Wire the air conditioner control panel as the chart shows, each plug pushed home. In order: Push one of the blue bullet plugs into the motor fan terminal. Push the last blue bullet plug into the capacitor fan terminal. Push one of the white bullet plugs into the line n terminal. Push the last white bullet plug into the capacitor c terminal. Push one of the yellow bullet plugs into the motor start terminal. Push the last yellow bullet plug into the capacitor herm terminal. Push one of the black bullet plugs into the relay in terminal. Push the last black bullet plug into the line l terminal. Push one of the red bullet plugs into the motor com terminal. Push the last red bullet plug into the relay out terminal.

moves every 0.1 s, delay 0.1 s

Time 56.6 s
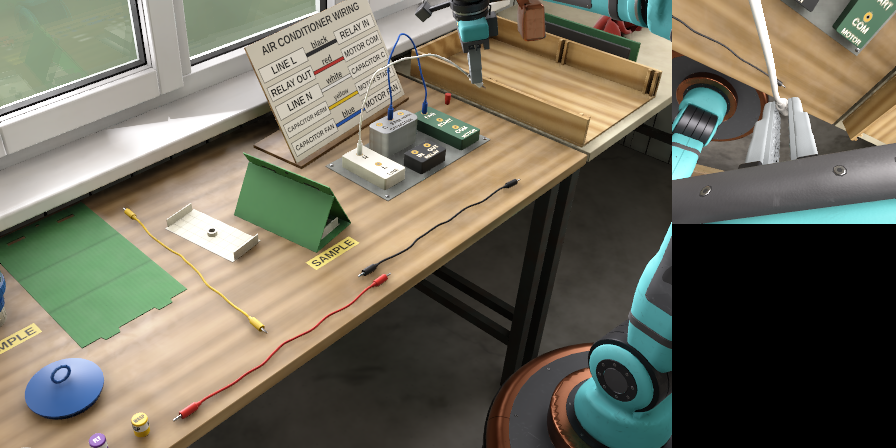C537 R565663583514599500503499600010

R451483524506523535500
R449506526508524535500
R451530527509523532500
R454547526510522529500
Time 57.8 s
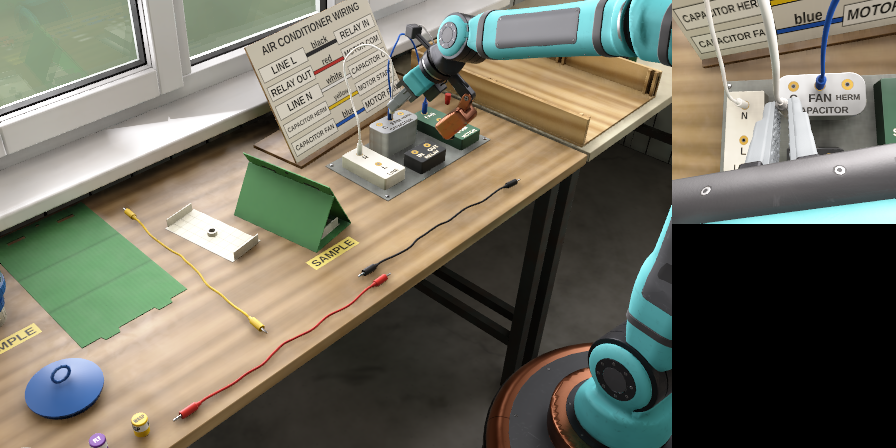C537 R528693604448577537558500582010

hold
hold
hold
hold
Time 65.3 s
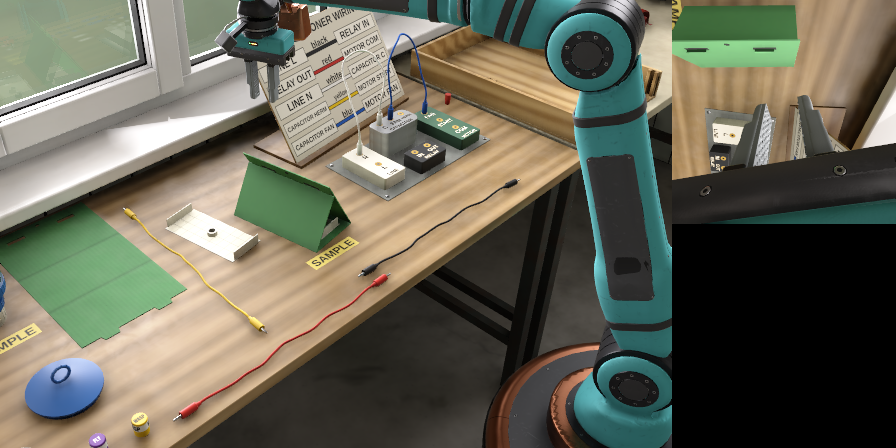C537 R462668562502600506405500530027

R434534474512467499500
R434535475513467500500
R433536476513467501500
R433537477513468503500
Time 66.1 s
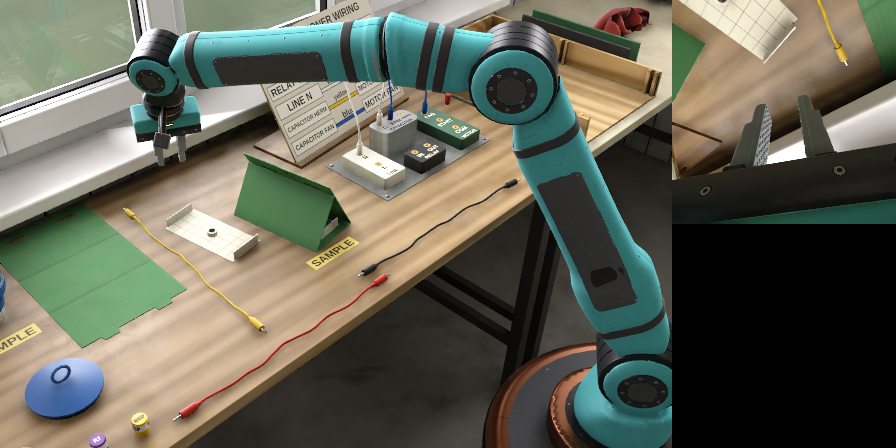C537 R422690547489595530407501463027

R455544494508474507500
R469537499506480506500
R483524502504487505500
hold
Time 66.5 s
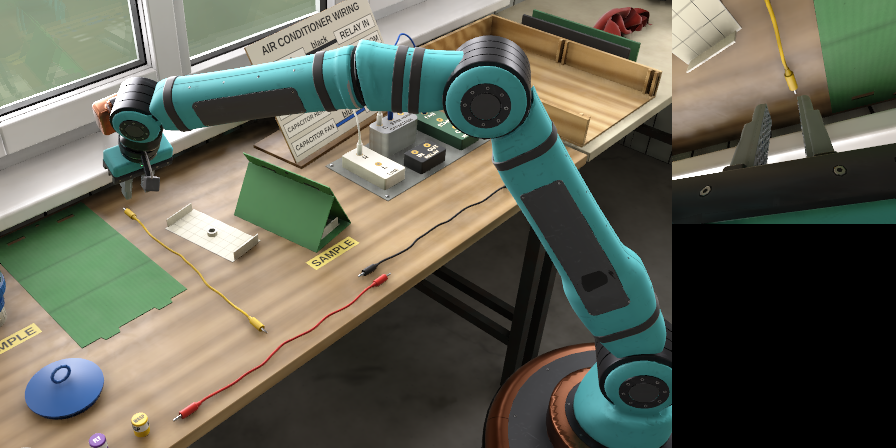C537 R405706544473590534423501436027

hold
hold
hold
hold
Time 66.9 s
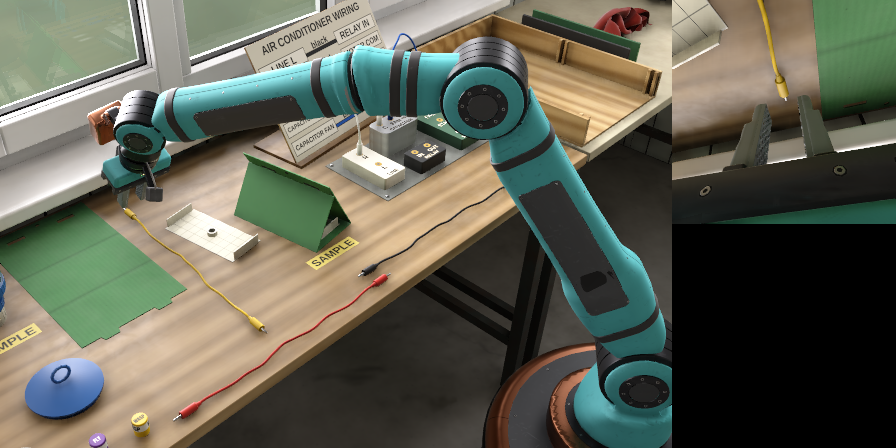C537 R404708544469589533426500433027

hold
hold
R502497501
hold
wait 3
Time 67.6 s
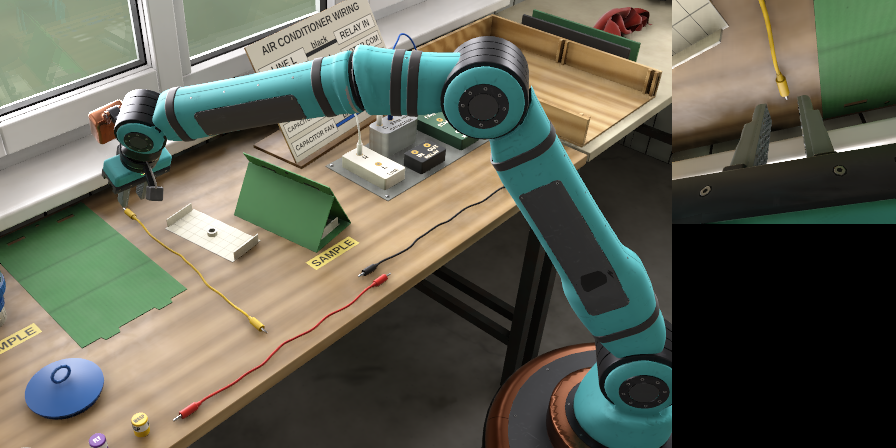C537 R404708545469589533426500433027

R498503504506501505500
R495507508513501511500
R493513510519501516500
R493517510521500518500
R494519507519499517500
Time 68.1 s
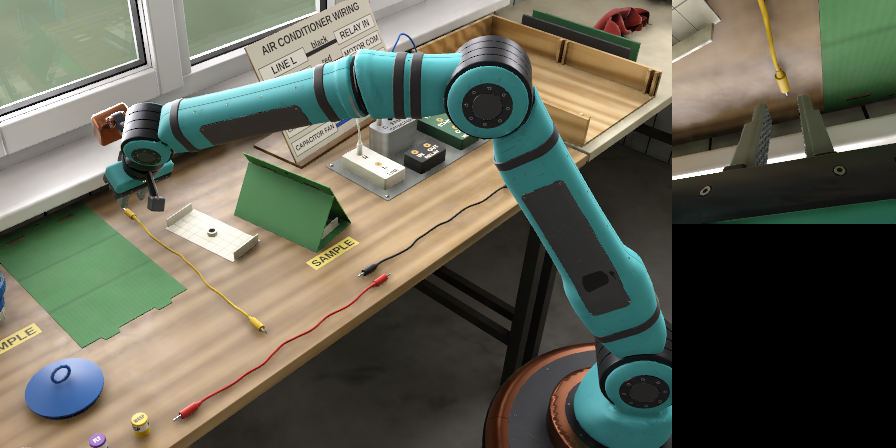C537 R403710547463582543425501434027

R496519504515499514500
R498516501509499509500
R500513500
R501508500
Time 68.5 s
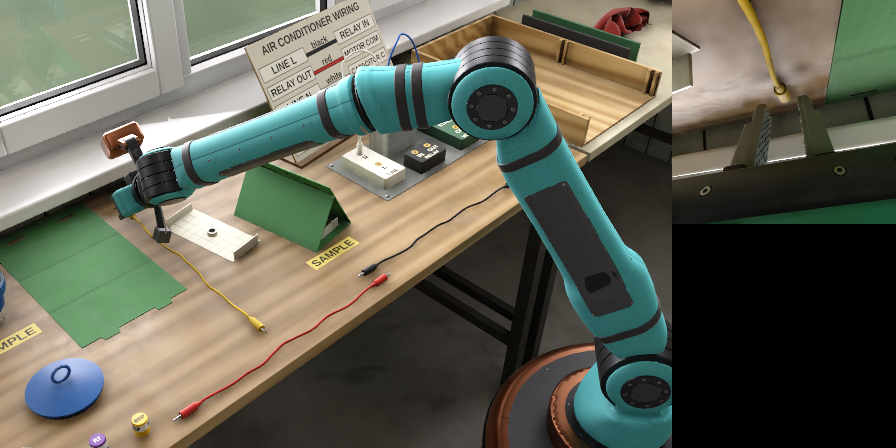C537 R401717549450566557425500433027

R501504500501500501473
R501501500
hold
hold
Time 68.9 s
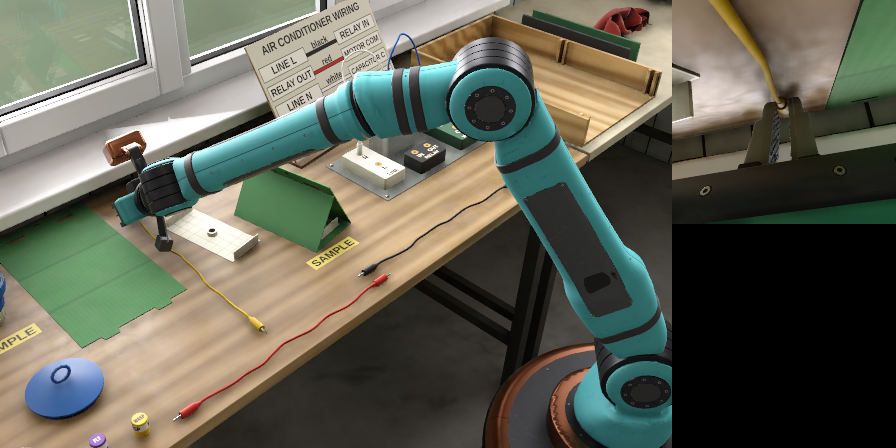C537 R401719549449564557425500433010

hold
hold
R503490499499502499500
R505478497498504498500
R510460494496507498500
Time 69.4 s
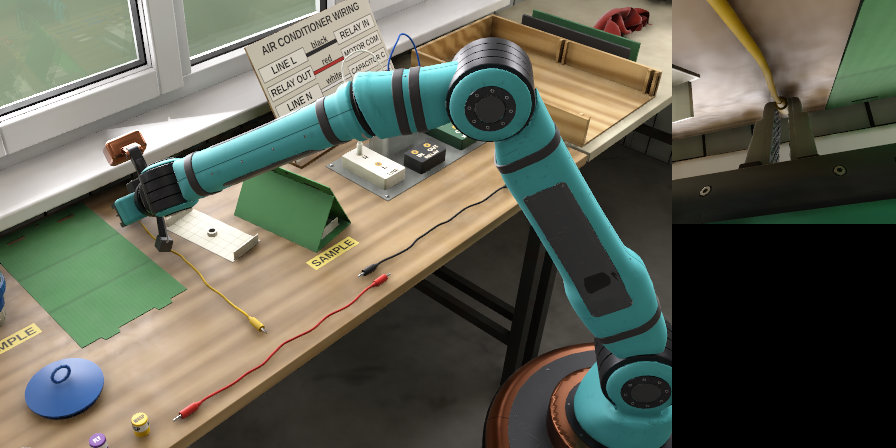C537 R401719549449564557425500434010

R515446491495510497500
R521434488494513496500
R528428485493515495500
R534426482492516495500
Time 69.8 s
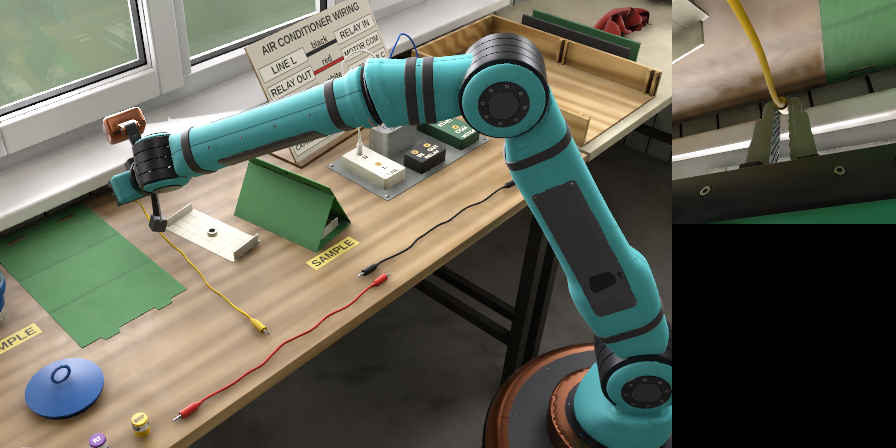C537 R404705546457568559419500441010

R539425479492517495500
R544428477491518495500
R549431476491518495500
R555435477490518496500
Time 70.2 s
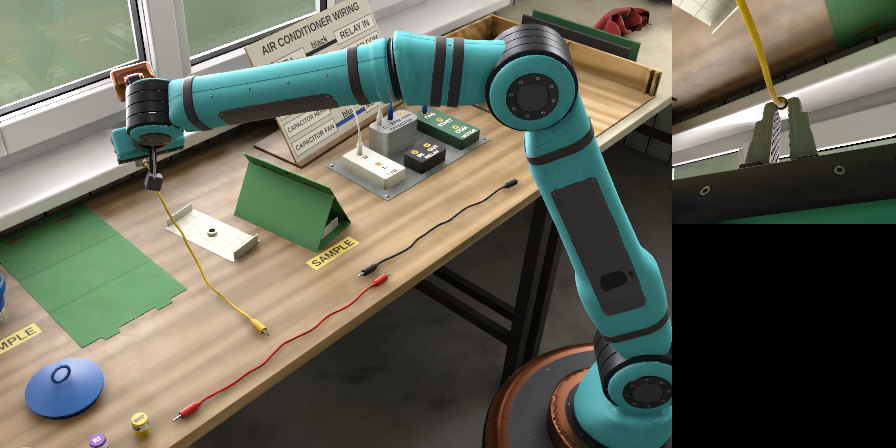C537 R415682540471575559410500457010

R561439477490518497500
R567445478491518497500
R572452478491518497500
R577459480491518498500
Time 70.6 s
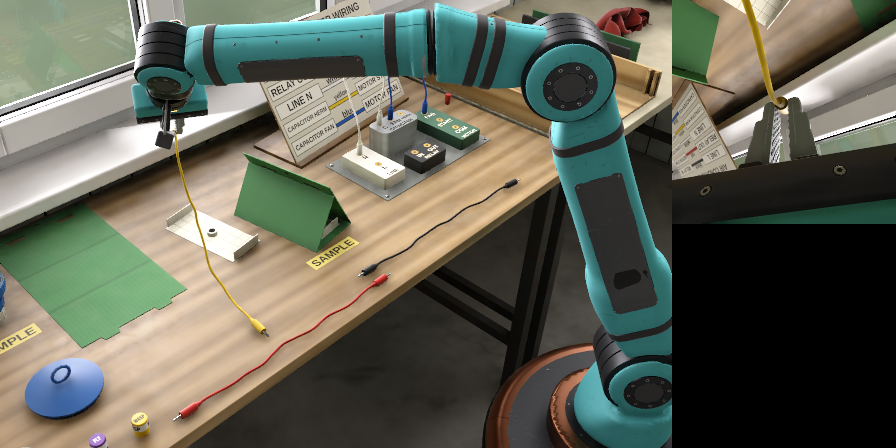C537 R433663533485582555403499475010

R580465483491518498500
R584471487491517499500
R586477490491517499500
R588483494490516500500
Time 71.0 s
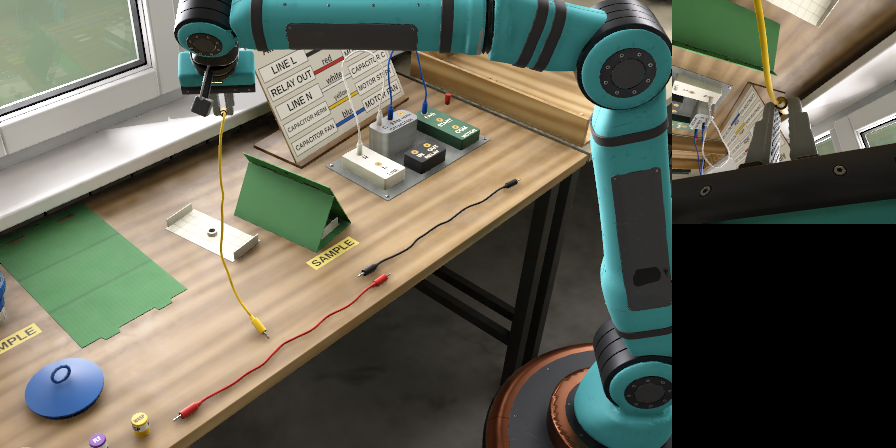C537 R457651527496587548400499494010

R588487498490516500500
R588491504490516500500
R588494510490516501500
R586497517489516501500
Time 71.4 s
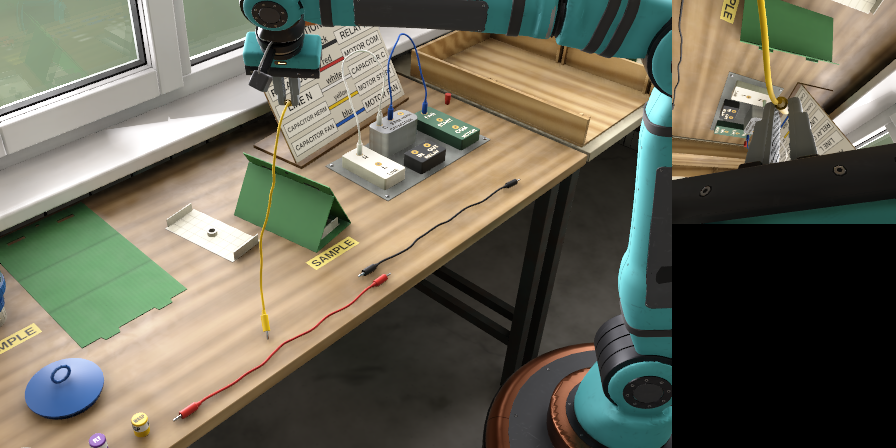C537 R485646526504592539401499511010

R584499523488517502500
R581500530488517503500
R578502534488517504500
R575503539487516505500
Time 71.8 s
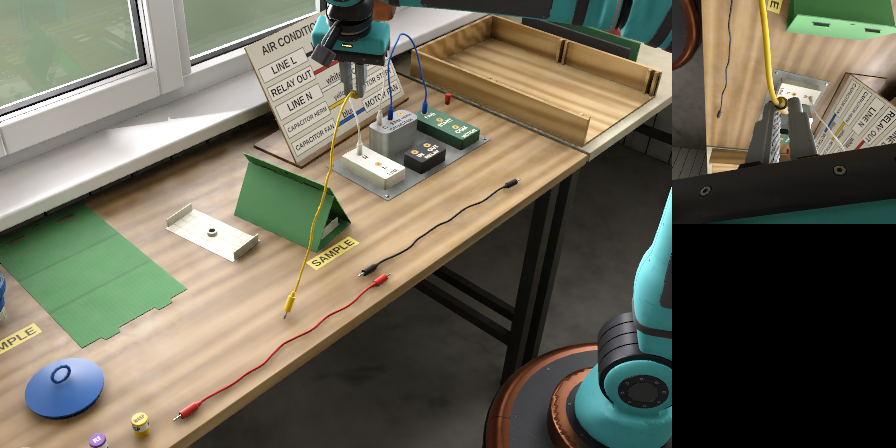C537 R511646533507596526404500529010

R571504543487516505500
R567504546487516506500
R563505548487517507500
R560504549488517508500
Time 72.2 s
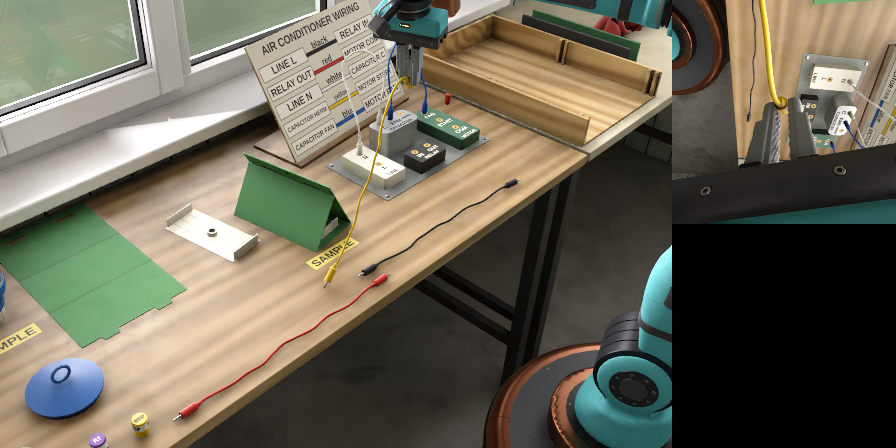C537 R533647546505599510411500545010

R557505550488518508500
R553506551488518509500
R550507553488519510500
R547511555489520511500
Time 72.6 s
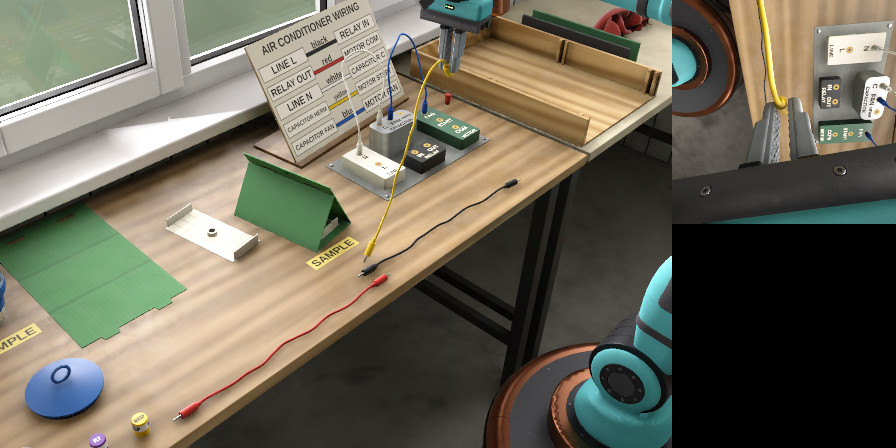C537 R553649563494600493422500563010

R544515559489522512500
R538521562489524513500
R531528564490525514500
R523536565491526515500
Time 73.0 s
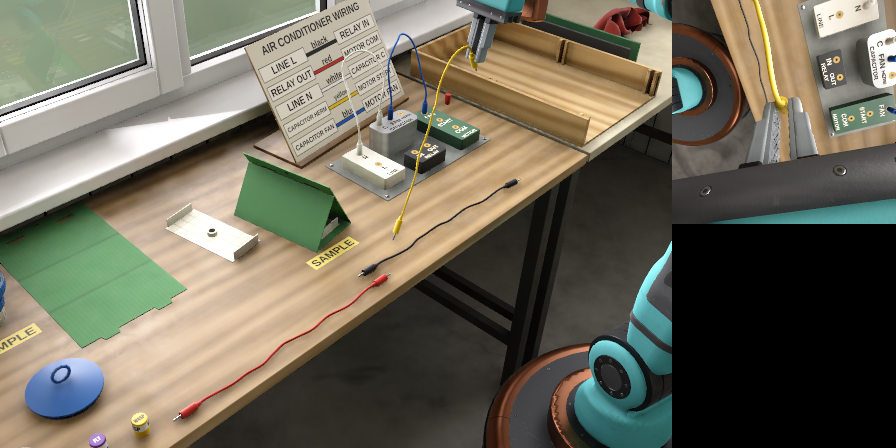C537 R565653579480597485437500578010

R515543564492527515500
R507550562494527514500
R501555559495527514500
R495559556497526513500
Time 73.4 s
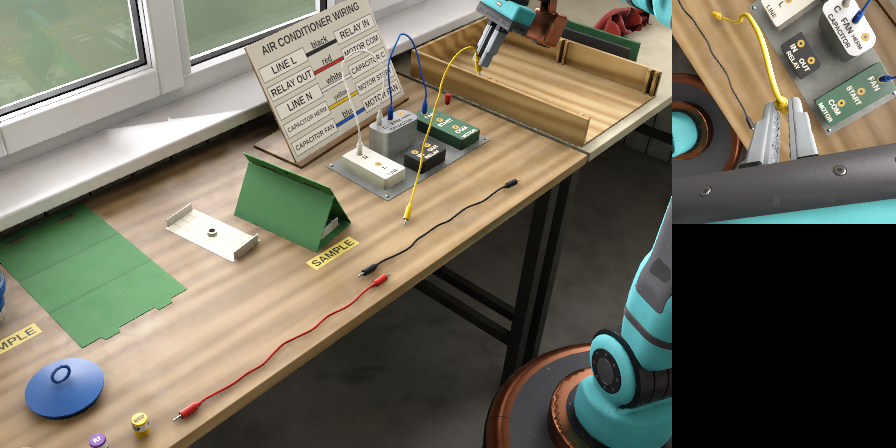C537 R570668602458589484465500594010

R492562553498526513500
R491562548499525512500
R491559541500523511500
R493551532500519510500
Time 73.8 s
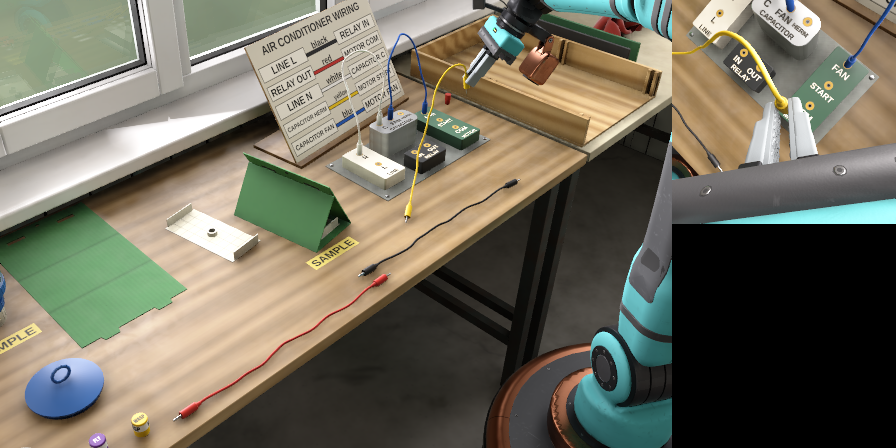C537 R568685617444583493489500599010

R494542523501515508500
R496530515501511505500
hold
R499507503
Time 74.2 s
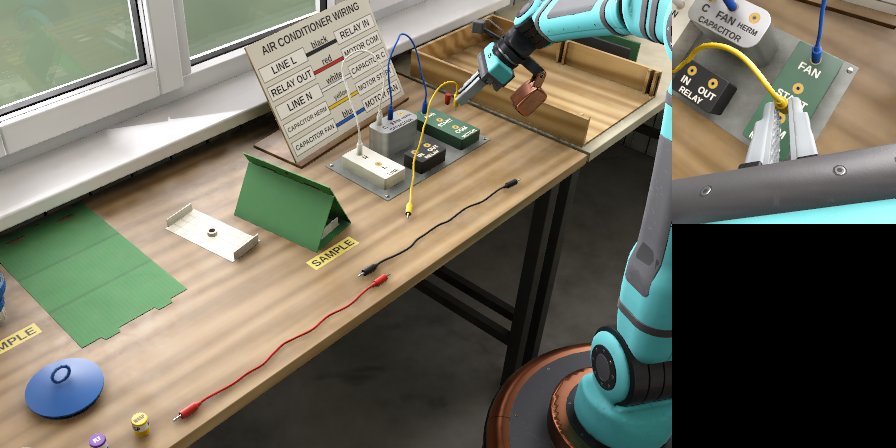C537 R566701627436577505508500600010

hold
R500500499
hold
hold
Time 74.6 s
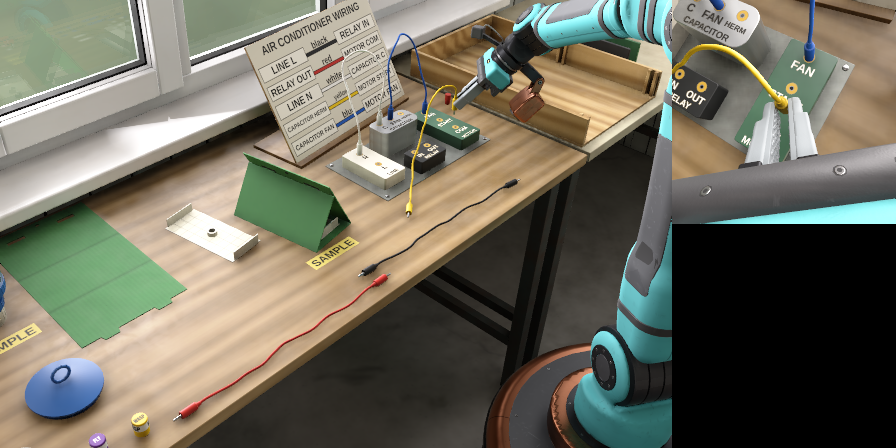C537 R566702627436577506510500600010

hold
hold
R499499498
R499499497
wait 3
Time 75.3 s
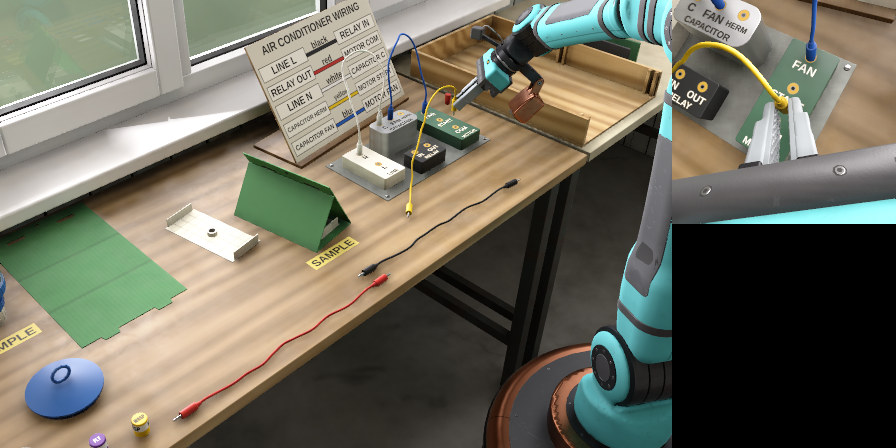C537 R565702627436577506510500600010

R493500502
R485503506
R481505508
R481507508
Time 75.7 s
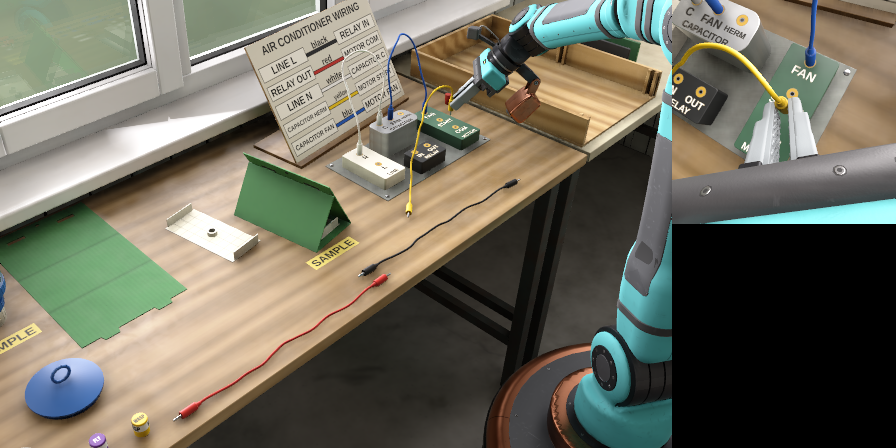C537 R563703628436577506510500600010

R487506506
R492505503
hold
hold
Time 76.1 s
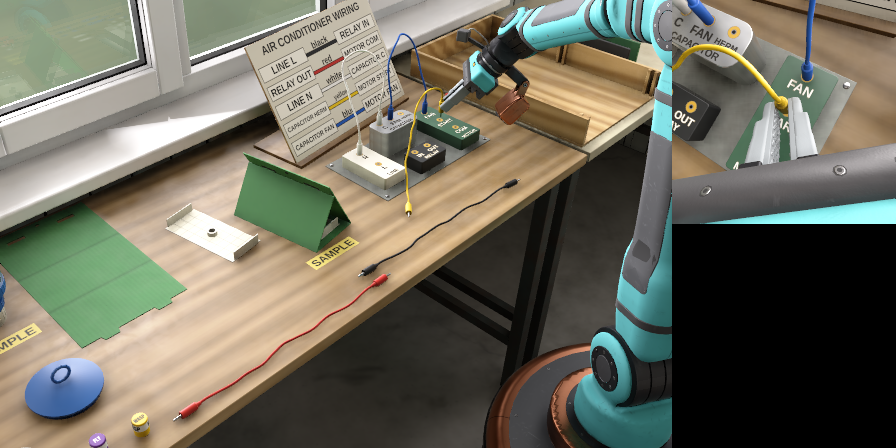C537 R559705630436577506510500600010

hold
hold
R500500499
R500502499
R500504499
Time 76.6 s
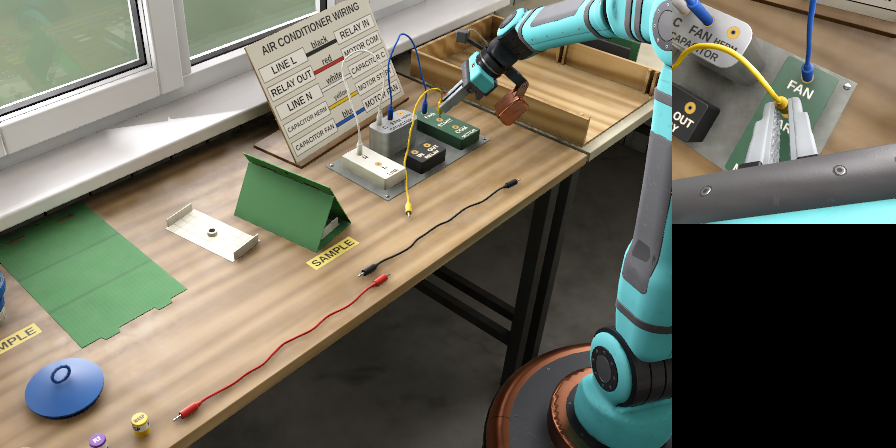C537 R558706630436577506510500600010

R500505499
R500506499
R500506499
R500506499
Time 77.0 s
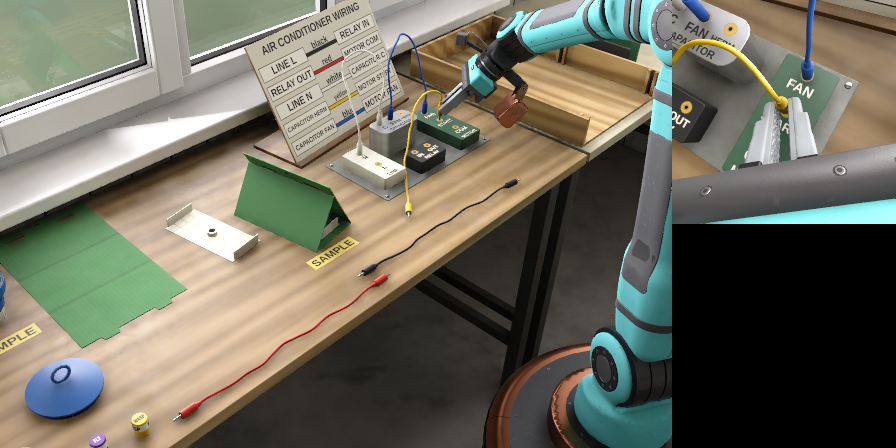C537 R558708630436577506510500600010

R500507499
R500509499
R500509499
R500510499
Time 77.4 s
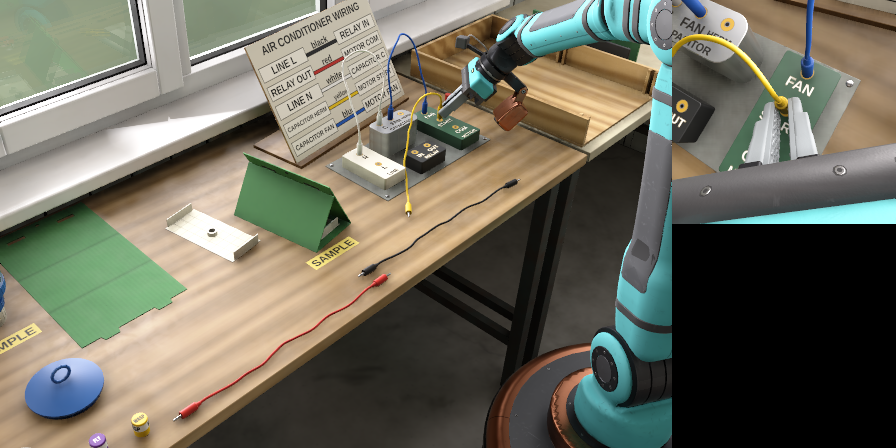C537 R558709630435576506509500600010

R500511499
R500512499
hold
hold
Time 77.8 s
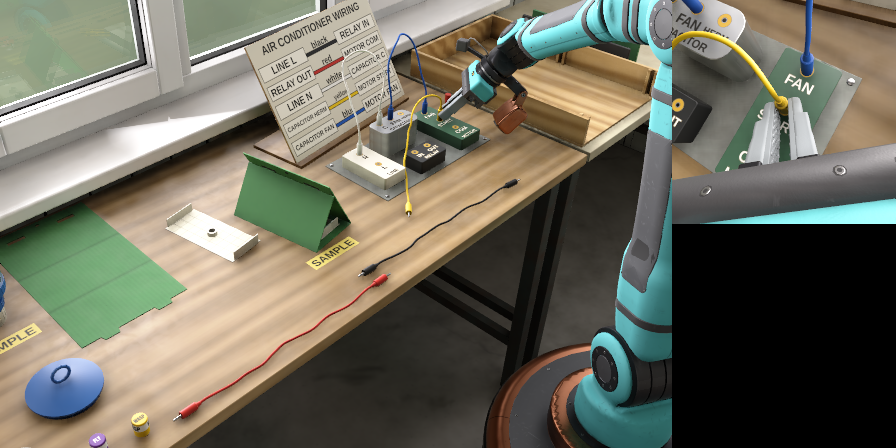C537 R559711630435575507510500600010

hold
R499503499500500499500
R500498499500500500500
R500497499
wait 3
R500497499500500500511
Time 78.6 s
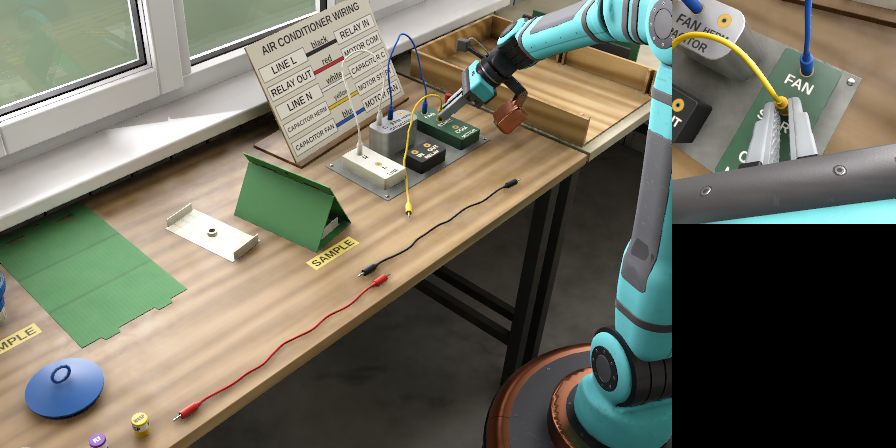C537 R559711630435576506510500600010

hold
hold
hold
hold
hold
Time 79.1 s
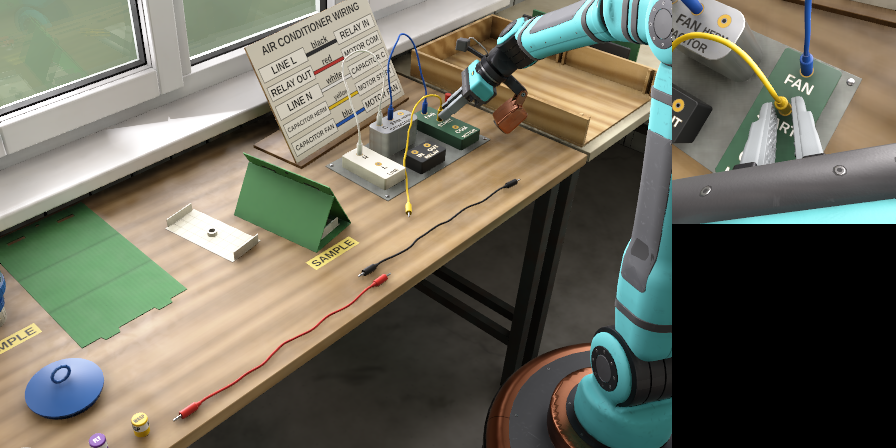C537 R558710630435576506510500600021

R504494498
R510485496500499500500
R519470494500495498500
R528454492500489496500
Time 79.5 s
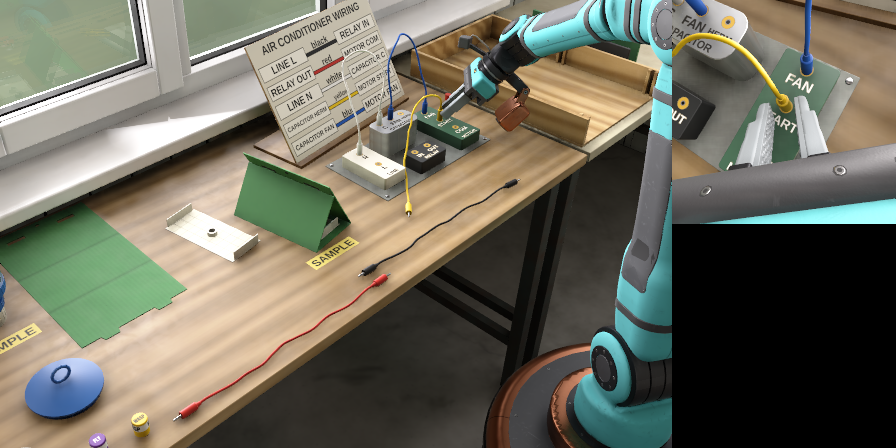C537 R560708630435576506509500600021

R533443491501481493500
R534437492501473490500
R531438492502466488518
R526442493503462486500
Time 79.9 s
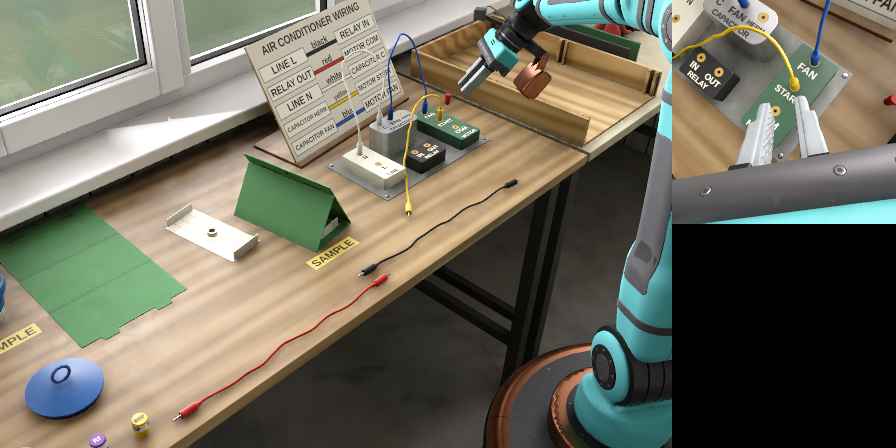C537 R571688627443581491483499599022

R520447493504459486500
R515451492506457487500
R511456490507456488500
R507460487508456489500
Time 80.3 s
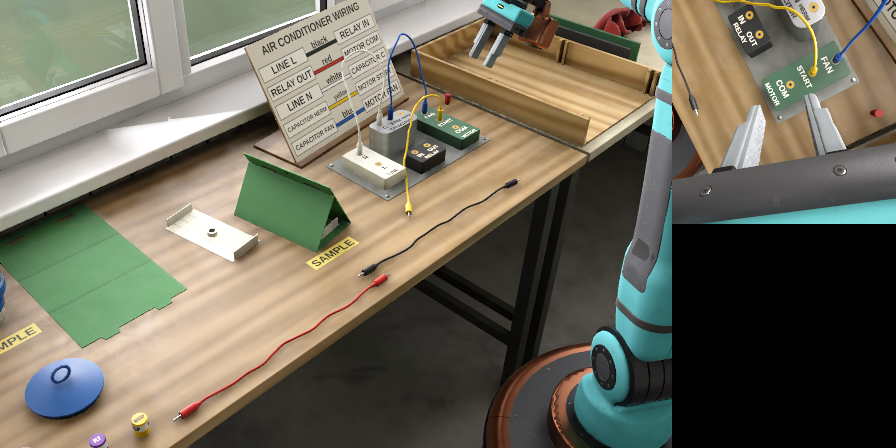C537 R576675626460589476447499585039

R502464484509456491500
R499467480509456492500
R495471476510455494500
R491475472510455495500
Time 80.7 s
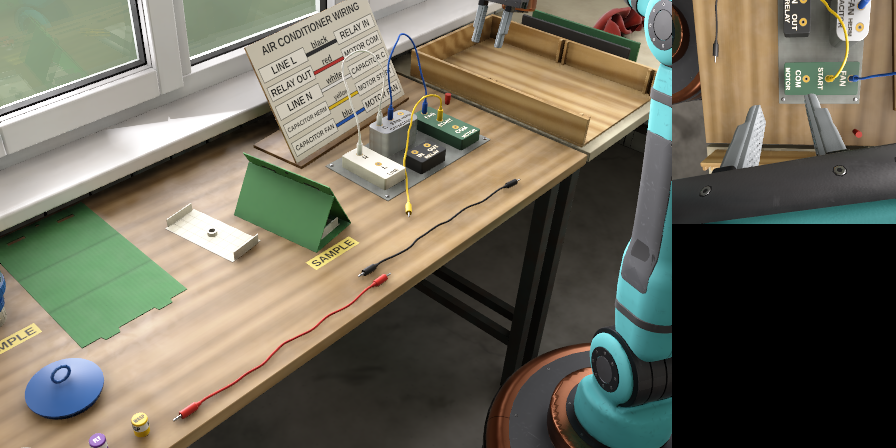C537 R577663620485595472410499544039

R488480469510455497500
R485484466511456498500
R483488463511456500500
R481492460511456501500
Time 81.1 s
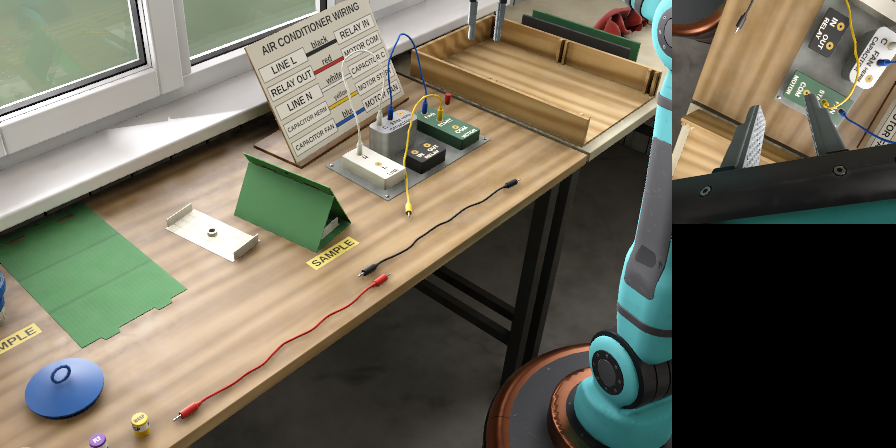C537 R573658612499598479400499502039

R481496459510456502500
R480500458510456503500
R481504458509457505500
R481507458509457506500
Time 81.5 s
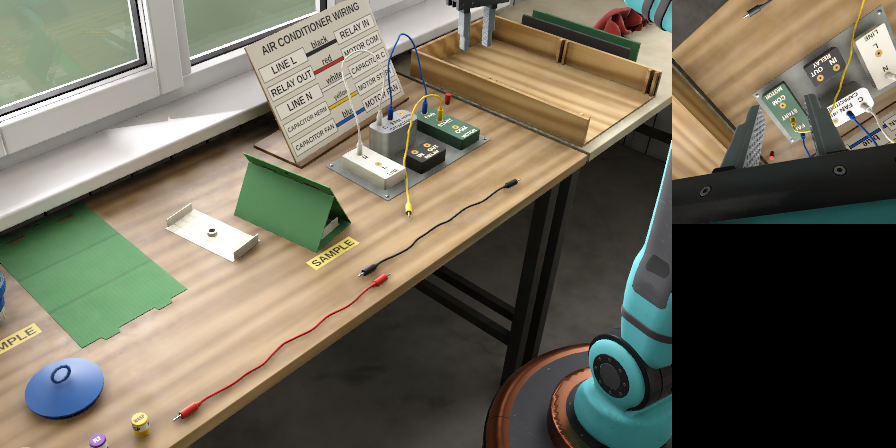C537 R567657599504600491411500455039

R481511459509457508500
R481515460508456509500
R481519462507456510500
R481523464505456511500
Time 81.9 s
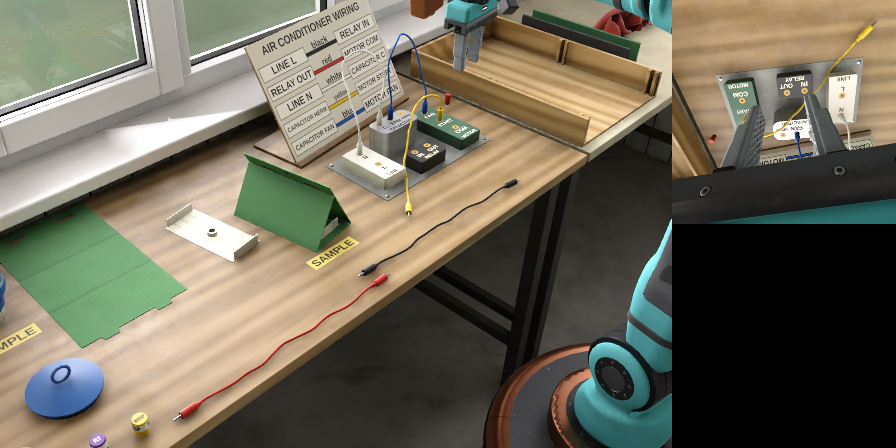C537 R561661586498600501442500419039

R481527466504457512500
R480531468503457512500
R480534470502457512500
R479537472500457513500
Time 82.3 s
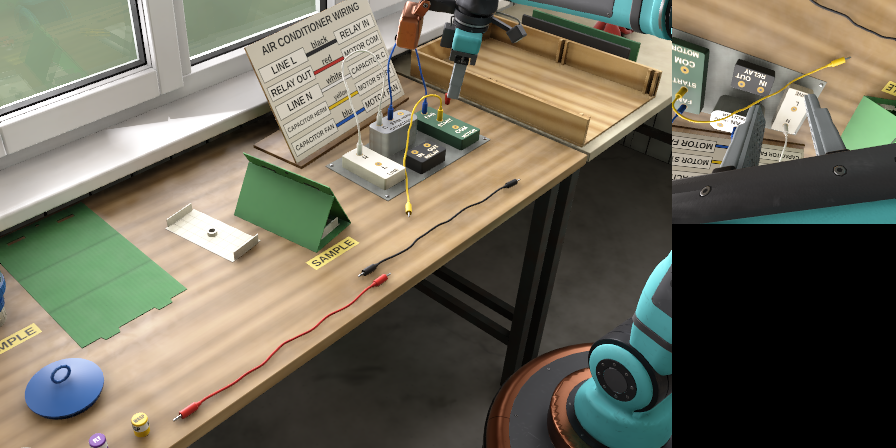C537 R554670576485599502486500401039

R479539474498457513500
R479542475497457512500
R479545477496457511500
R479547477495457511500
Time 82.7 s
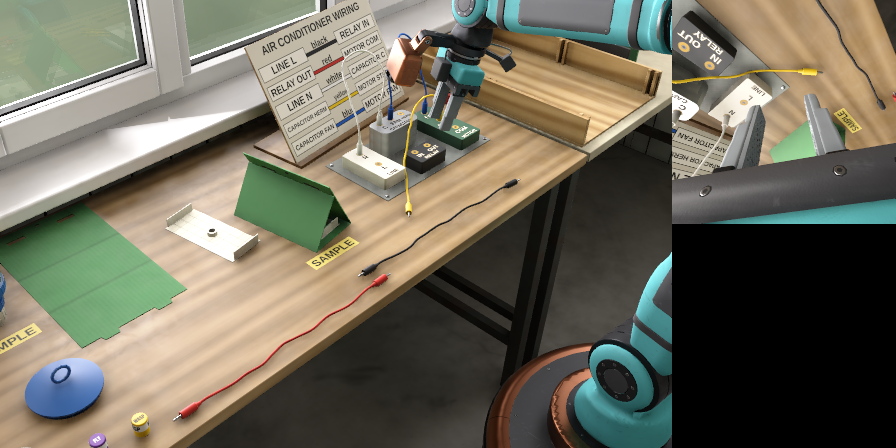C537 R548683567474596490533500406039

R479549478493458510500
R480550479492460509500
R483548480493465508500
R487541484494471506500
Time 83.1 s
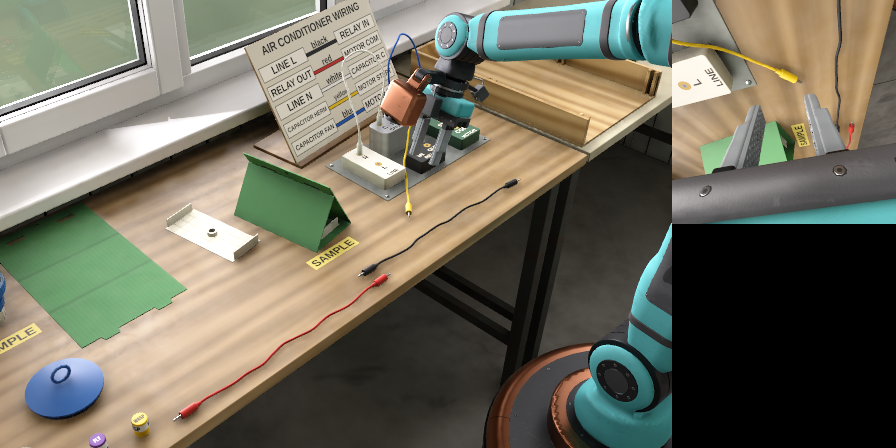C537 R541699561473592472572499430039

R492530488495480504500
hold
R498507496
R500501498
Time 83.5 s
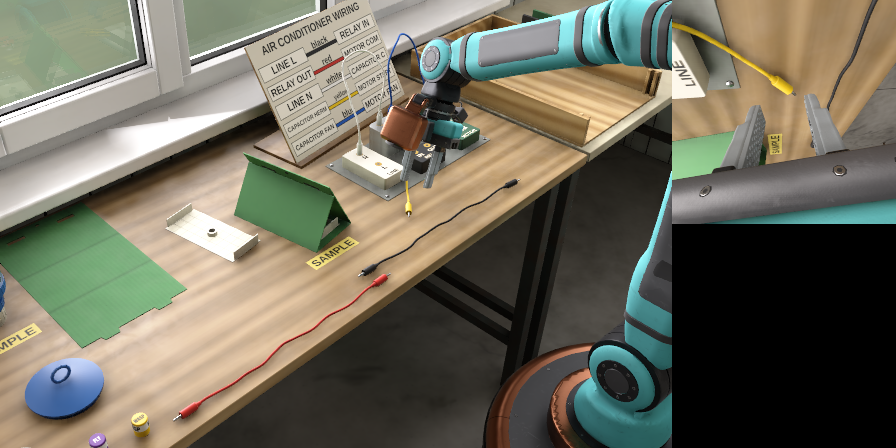C537 R538708557476589462585500447039

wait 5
R501499500
hold
hold
R498503496493499505500
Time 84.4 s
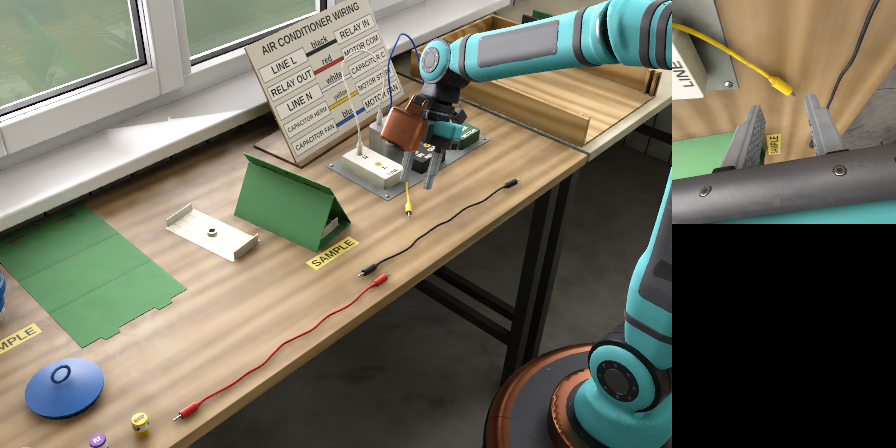C537 R538708557477589461585499448039

R495507491486498510500
R493514488480497513500
R493518488477497514500
R494520490479498513500
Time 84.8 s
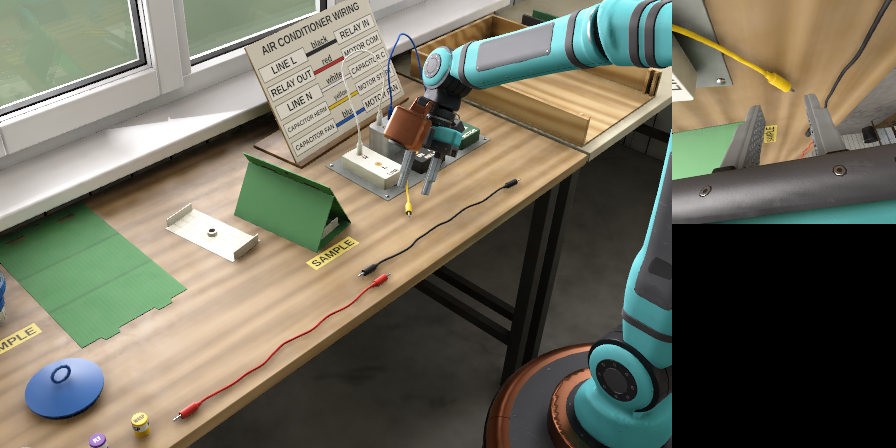C537 R537711555470580448586500450039

R496519493483499511500
R498517495489499507500
R500513497
R500508498
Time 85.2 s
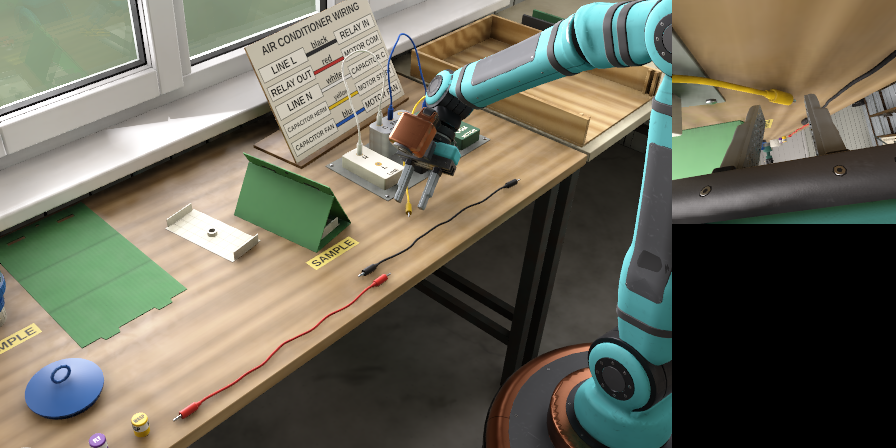C537 R535718553463565434587501451039

R501505499499500500461
hold
hold
hold
